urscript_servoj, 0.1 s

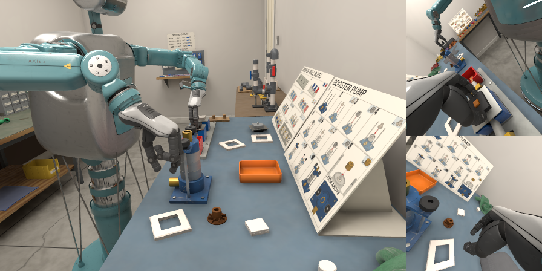R joints 87 100 -85 123 63 -55 47, 422 -472 154, 0 1 -100, 97 -25 0, 10, tips 15 29 124, 16 64 125, 6 43 74. L joints 89 50 -98 119 93 -46 -27, 390 101 83, 0 0 -100, 0 100 0, 40, tips 14 -19 124, 21 -73 125, 4 -74 125. Torso joints 274. Base. Camera 580 -957 382, -14 94 -31, 99 13 -7
servoj([1.5248, 1.7517, -1.4802, 2.1443, 1.0930, -0.9680, 0.8160]) # right
rq_move(227) # right
set_thumb([0.015, 0.029, 0.124]) # right
set_index([0.016, 0.064, 0.125]) # right
set_middle([0.006, 0.043, 0.074]) # right
servoj([1.5618, 0.8695, -1.7074, 2.0741, 1.6302, -0.7994, -0.4717]) # left
rq_move(150) # left
set_thumb([0.014, -0.019, 0.124]) # left
set_index([0.021, -0.073, 0.125]) # left
set_middle([0.004, -0.074, 0.125]) # left
set_torso([0.274])
set_base([0.000, 0.000, 0.0000])

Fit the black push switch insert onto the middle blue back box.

rq_move(228) # right
set_thumb([0.015, 0.029, 0.125]) # right
set_index([0.015, 0.065, 0.126]) # right
set_middle([0.006, 0.044, 0.074]) # right
servoj([1.5543, 0.8681, -1.7105, 2.0708, 1.6228, -0.7939, -0.4740]) # left
rq_move(189) # left
set_thumb([0.016, -0.039, 0.120]) # left
set_index([0.020, -0.061, 0.122]) # left
set_middle([0.004, -0.067, 0.123]) # left
